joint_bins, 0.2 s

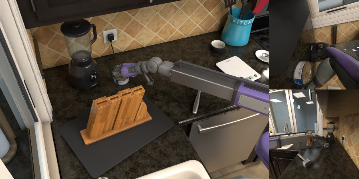R joints -41 88 275 14 -30 -65, 747 621 72, 65 6 -76, 7 99 14, 93, tips 15 -9 122, 21 104 119, 4 105 123, -12 106 119, -28 100 99. Torso joints 665. Camera -325 940 1116, 66 -23 -72, -34 -94 0

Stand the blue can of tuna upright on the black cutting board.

129 126 133 130 130 126 255 128 128 128 128 128 128 128 128 128 128 128 128 128 128 128 128
